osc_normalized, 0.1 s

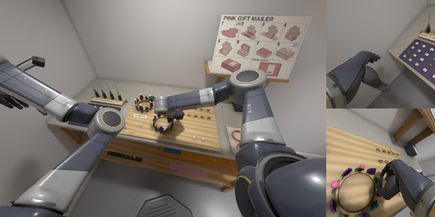R 516 -179 60, 0 1 -100, 53 -85 0, 5, tips 17 31 106, 18 60 108, 7 43 69, -10 40 61, -22 40 56. L 535 404 279, 0 0 -100, -64 -77 0, 96, tips 15 12 123, 21 -106 124, 4 -106 125, -13 -107 122, -28 -104 102. Base. Camera 114 -19 591, 68 -16 -71, -23 -97 0

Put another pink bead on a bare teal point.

[-0.001, -0.005, 0.014, 0.000, 0.000, 0.000, 0.77, 0.000, -0.013, 0.007, 0.000, 0.017, 0.004, 0.000, 0.000, 0.000, 0.000, 0.000, 0.000, 0.000, 0.000, 0.000, 0.000, 0.000, 0.000, 0.000, 0.000, 0.000, -1.00, 0.000, 0.000, 0.000, 0.000, 0.000, 0.000, 0.000, 0.000, 0.000, 0.000, 0.000, 0.000, 0.000, 0.000, 0.000, 0.000, 0.000, 0.000]
